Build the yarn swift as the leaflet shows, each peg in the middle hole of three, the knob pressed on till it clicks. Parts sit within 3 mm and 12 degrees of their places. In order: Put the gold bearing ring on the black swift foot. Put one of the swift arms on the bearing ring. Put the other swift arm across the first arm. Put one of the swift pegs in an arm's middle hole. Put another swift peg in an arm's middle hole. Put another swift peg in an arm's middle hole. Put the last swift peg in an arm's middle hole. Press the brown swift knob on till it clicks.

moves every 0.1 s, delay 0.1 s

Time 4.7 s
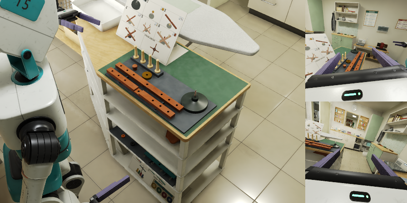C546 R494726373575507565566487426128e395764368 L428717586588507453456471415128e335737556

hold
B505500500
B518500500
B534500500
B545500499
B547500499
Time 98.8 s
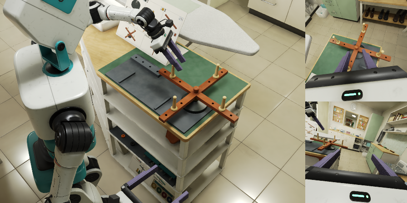C546 R517726383576507565565487425128e418764378 L534726523559579481469500405048e436693578

hold
hold
hold
hold
hold
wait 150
done
